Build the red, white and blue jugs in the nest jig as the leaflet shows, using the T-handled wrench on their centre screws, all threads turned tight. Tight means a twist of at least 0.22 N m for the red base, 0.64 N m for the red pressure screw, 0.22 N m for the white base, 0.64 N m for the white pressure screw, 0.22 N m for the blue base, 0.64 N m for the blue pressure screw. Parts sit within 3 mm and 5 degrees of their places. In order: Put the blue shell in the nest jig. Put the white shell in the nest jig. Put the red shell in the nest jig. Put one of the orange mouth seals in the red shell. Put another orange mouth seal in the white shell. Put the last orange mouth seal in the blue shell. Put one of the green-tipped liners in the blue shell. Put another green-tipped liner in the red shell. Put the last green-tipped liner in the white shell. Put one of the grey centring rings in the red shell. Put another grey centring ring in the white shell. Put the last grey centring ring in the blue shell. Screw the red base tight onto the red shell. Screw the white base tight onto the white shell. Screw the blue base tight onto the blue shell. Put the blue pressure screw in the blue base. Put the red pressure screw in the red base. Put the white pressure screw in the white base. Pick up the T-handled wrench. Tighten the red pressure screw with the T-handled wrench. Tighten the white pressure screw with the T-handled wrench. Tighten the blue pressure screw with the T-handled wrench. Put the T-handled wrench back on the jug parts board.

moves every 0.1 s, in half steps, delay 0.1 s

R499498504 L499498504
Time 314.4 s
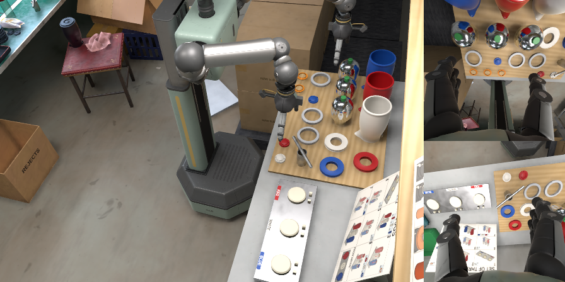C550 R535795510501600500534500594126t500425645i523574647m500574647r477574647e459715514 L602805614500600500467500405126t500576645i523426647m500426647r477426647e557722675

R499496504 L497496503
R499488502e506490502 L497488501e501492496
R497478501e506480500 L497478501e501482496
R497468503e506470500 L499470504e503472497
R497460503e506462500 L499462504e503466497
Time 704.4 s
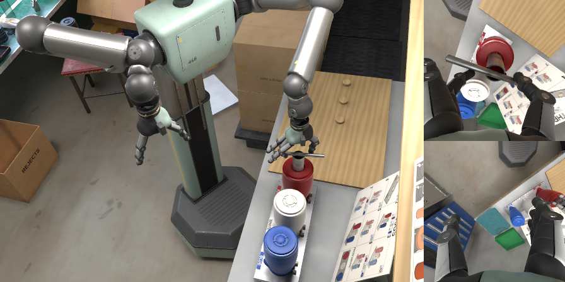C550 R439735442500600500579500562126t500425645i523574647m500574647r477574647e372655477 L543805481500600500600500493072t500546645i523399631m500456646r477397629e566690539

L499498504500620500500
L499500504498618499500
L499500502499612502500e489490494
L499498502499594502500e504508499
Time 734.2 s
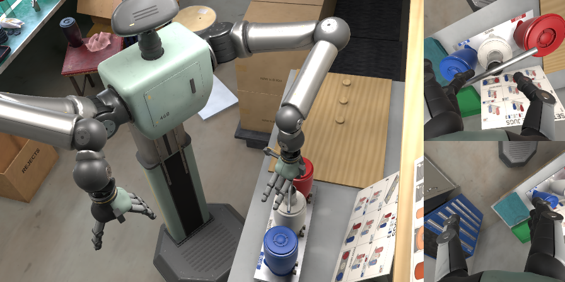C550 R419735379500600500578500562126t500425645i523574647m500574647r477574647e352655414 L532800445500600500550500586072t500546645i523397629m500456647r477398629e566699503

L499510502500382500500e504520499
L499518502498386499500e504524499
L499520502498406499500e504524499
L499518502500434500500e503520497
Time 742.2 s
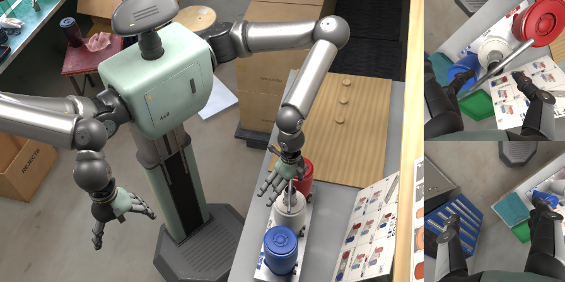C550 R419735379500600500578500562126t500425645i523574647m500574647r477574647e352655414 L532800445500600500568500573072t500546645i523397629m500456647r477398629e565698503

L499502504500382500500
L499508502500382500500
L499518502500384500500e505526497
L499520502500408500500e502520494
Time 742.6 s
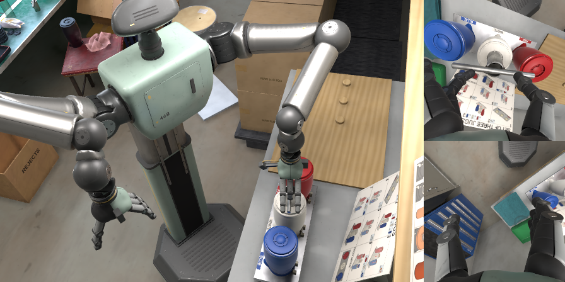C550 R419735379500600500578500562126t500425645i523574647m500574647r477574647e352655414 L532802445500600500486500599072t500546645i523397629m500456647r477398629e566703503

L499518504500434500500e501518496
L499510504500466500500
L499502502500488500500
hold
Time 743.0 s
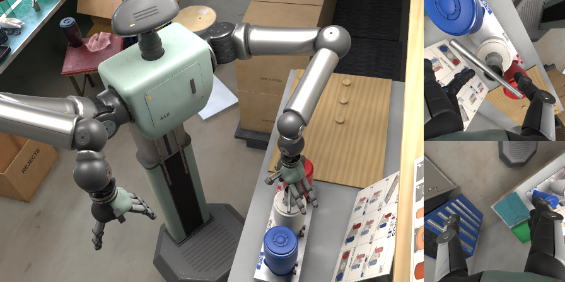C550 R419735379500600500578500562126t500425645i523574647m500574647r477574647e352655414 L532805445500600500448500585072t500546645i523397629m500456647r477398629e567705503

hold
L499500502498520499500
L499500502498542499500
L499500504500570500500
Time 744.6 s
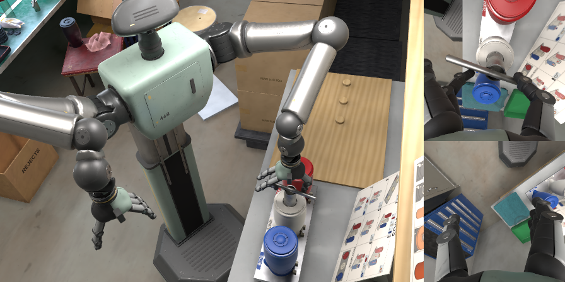C550 R419735379500600500578500562126t500425645i523574647m500574647r477574647e352655414 L532805445500600500593500464073t500546645i523397629m500456647r477398629e563694500

L499500502498612499500
L499500502498606499500e501504498
L497498501500594500500
L499498504500574500500
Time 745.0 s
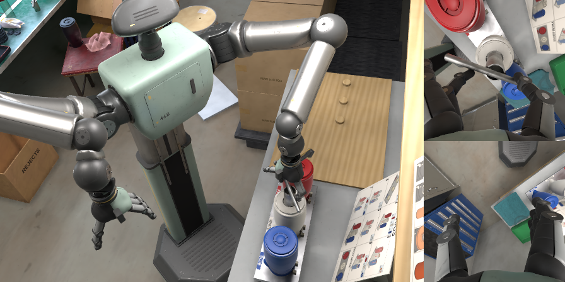C550 R419735379500600500578500562126t500425645i523574647m500574647r477574647e352655414 L532805445500600500538500408073t500546645i523397629m500456647r477398629e562693499

L499498504500554500500
L499500502500544500500
L499500502500540500500e506516502
L499498504500538500500m500501500
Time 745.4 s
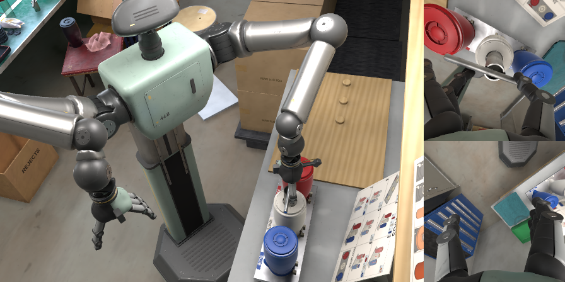C550 R419735379500600500578500562126t500425645i523574647m500574647r477574647e352655414 L532805445500600500498500400073t500546645i523397629m500455647r477398629e562693499

L499498504500538500500m500501500
L497500503500538500500
L497500503500538500500
L497498503500530500500m500502500
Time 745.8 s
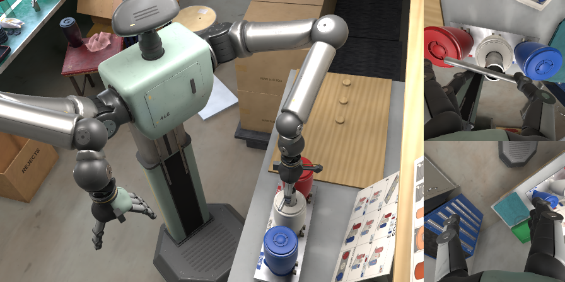C550 R420735379500600500578500562126t500425645i523574647m500574647r477574647e352655414 L532805445500600500472500404073t500546645i523397629m500455647r477398629e562693499

L497500503500522500500t500499499
L499498502500494500500
L499498502m500503500
Lt500499500
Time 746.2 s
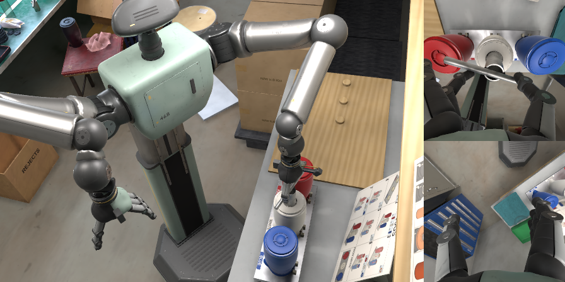C550 R419735379500600500578500562126t500425645i523574647m500574647r477574647e352655414 L532805445500600500469500405072t500546644i523397629m500456647r477398629e562693499

Lm500501500
Lm500499500
L499500504500496500500
L499500504500486500500
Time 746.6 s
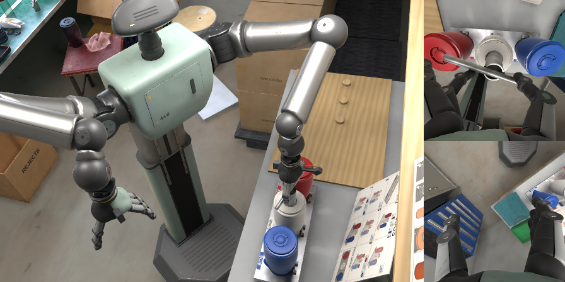C550 R419735379500600500578500562126t500425645i523574647m500574647r477574647e352655414 L532805445500600500469500405071t500545644i523397629m500456647r477398629e562693499

L499502504500474500500t500500501
L499508504500462500500
L499514502498456499500
L499518502498456499500
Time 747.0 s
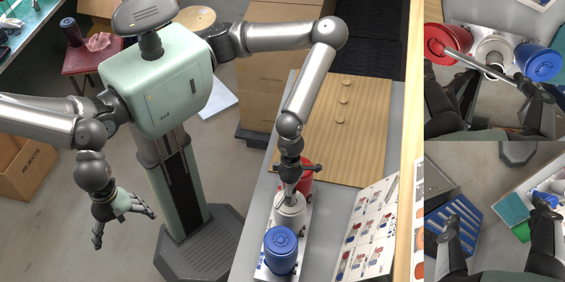C550 R419735379500600500578500562126t500425645i523574647m500574647r477574647e352655414 L532807445500600500491500400072t500545645i523397629m500456647r477398629e563696500

L499518502500462500500
L499510502500472500500e501508496
L499504502500482500500e496500492
hold
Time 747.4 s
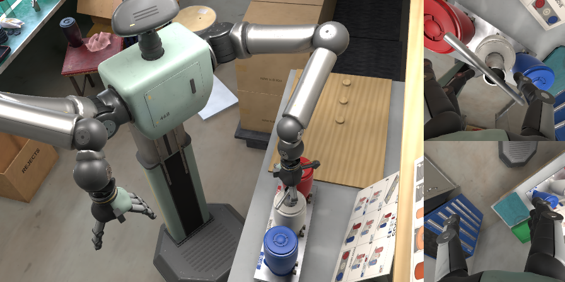C550 R420735379500600500578500562126t500425645i523574647m500574647r477574647e352655414 L532810445500600500517500401072t500545645i523397629m500456647r477398629e564698499

hold
hold
hold
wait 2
L503498505m500501500
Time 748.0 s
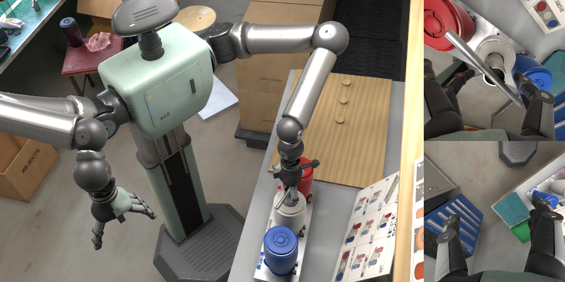C550 R419735379500600500578500562126t500425645i523574647m500574647r477574647e352655414 L532810445500600500518500402072t500545645i523397629m500456647r477398629e564698499

L506498506t500496500m500505500
Lt500492500m500508500
L501500503t500489500m500511500
Lt500489500m500512500
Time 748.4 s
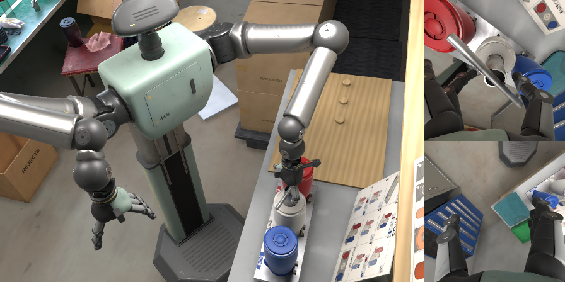C550 R419735379500600500578500562126t500425645i523574647m500574647r477574647e352655414 L533810446500600500518500402059t500540645i523397629m500463647r477398629e564698500

Lt500488500m500512500
Lt500488500m500512500
Lm500507500
Lt500492498i500502502m500511497r500502502
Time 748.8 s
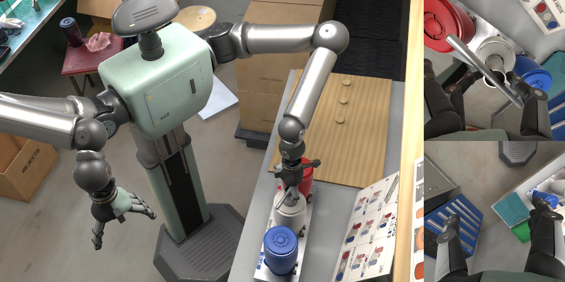C550 R419735379500600500578500562126t500425645i523574647m500574647r477574647e352655414 L533810445500600500518500402037t500529646i523397629m500474647r477398629e564698500

Lt500483494i500504504m500526490r500506505
Lt500473489i500506505m500540480
Lt500472488i500506505m500541479r500506505
Lt500471488i500506505m500542478r500506505
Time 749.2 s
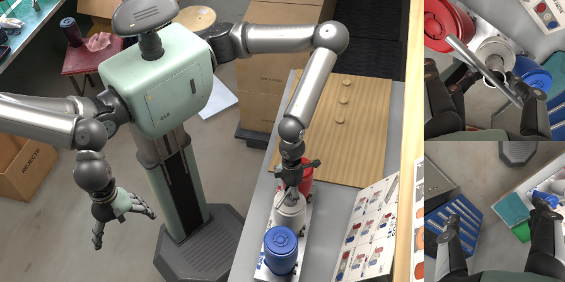C550 R419735379500600500578500562126t500425645i523574647m500574647r477574647e352655414 L533810445500600500518500402034t500527645i523403634m500475646r477403634e564698499

Li500506505r500507505
Li500507505r500507505
hold
Lr500505503
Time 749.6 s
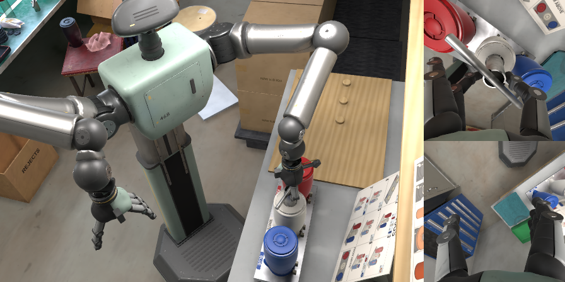C550 R419735379500600500578500562126t500425645i523574647m500574647r477574647e352655414 L533810445500600500518500402034t500527645i523410639m500475646r477410639e564698499

L501496504i500504502
Li500505503
Li500505503r500504502
Li500505503
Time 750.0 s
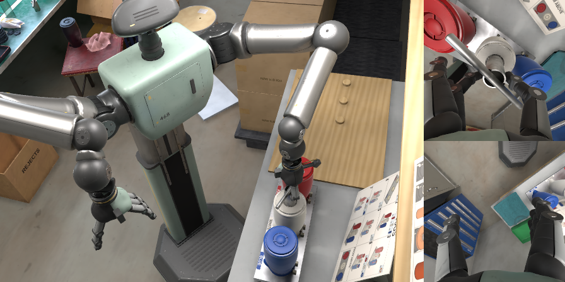C550 R419735379500600500578500562126t500425645i523574647m500574647r477574647e352655414 L533810446500600500518500402034t500527645i523415642m500475646r477415642e564698500

hold
L499490502i500502501r500503502
L499476502
L497460497500492500500
